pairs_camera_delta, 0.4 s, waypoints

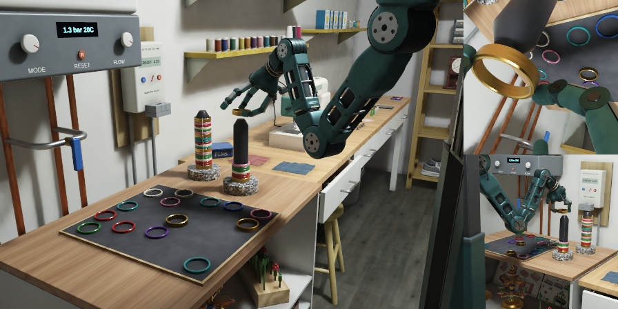R 37 -123 1266, -53 81 25, 10 35 -93, 87, tips 0 -71 152, 0 0 145, -73 42 153. Base. Camera 523, 0 -96 -30

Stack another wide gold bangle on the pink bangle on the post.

position x=+10 y=+7 z=+16 rotation rx=+0.1 ry=-0.4 rz=-0.1 grip=-3 thumb thumb_x=+0 thumb_y=+16 thumb_z=+2 index index_x=-9 index_y=-6 index_z=-8 middle middle_x=+0 middle_y=+0 middle_z=+0 | base forward=+0 left=+0 turn_left=+0.0
